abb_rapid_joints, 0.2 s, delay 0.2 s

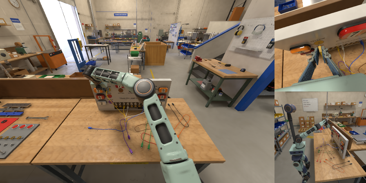R joints -12 63 71 58 -91 77 69, 673 403 292, 58 -1 -82, 1 -100 2, 13. Torso joints 433. Base. Head 0 34. Camera 8 135 728, 83 0 -56, 0 -100 0
MoveAbsJ [-12.0,62.9,71.5,58.1,-90.6,76.9,68.9], vmax, fine, tool0;
g_MoveTo 12.8;
Set_torso [432.8];
Set_base [0.0,0.0,0.0];
Set_head [0.0,34.1];

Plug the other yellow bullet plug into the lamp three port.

MoveAbsJ [-13.4,64.1,70.4,54.2,-90.9,76.4,67.2], vmax, fine, tool0;
g_MoveTo 0.0;
